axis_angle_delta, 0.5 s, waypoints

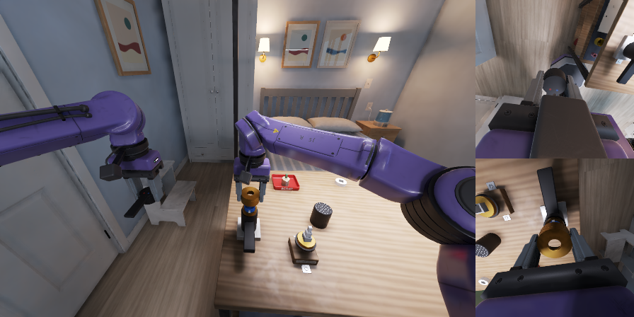R 506 -11 162, 0 0 -100, 0 100 0, 56. L 443 259 211, 0 0 -100, 0 -100 0, 41. Base. Camera 140 6 502, 87 5 -50, 6 -100 0

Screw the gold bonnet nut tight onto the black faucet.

right position: 0.1 0.0 -3.9; gripper: 4.6
left position: 0.0 0.0 0.0; gripper: 3.1
base: 0.0 0.0 0.0
